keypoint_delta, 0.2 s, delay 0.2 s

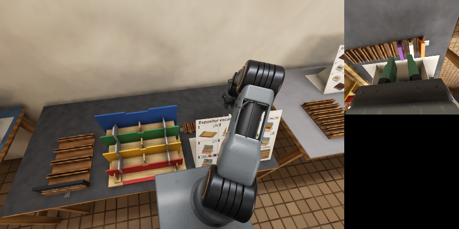R 330 699 568, 0 100 -1, 99 0 16, 28. Base. Camera 848, 0 81 58, 100 0 0

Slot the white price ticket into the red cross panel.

R532561497501500502501500502 B500500500
